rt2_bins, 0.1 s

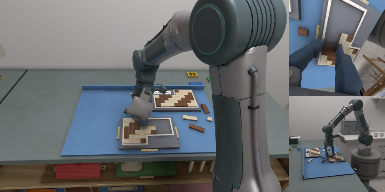R 472 63 47, -20 5 -98, -95 25 20, 39. Base. Camera -37 245 597, 75 -26 -61, -30 -95 4

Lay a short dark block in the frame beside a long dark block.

0 127 129 128 128 128 128 149 128 128 128
